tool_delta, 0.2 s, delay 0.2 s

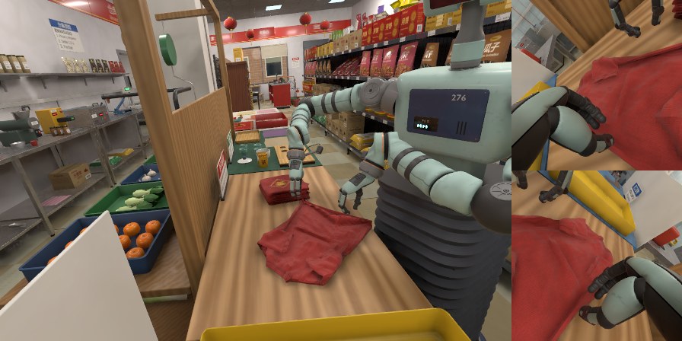R 109 405 763, 4 100 4, -38 5 -92, 20, tips 12 23 104, 18 55 105, 4 56 105. L 245 403 630, 5 100 5, 96 -7 28, 18, tips 13 -24 104, 18 -54 105, 4 -55 106. Base. Camera 1333, -4 37 93, 99 10 0

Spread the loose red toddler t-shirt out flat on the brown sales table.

R490564492502501500499t500500500i500500500m500500500 L474446492499501492499t500501500i500499500m500500500 B500500500
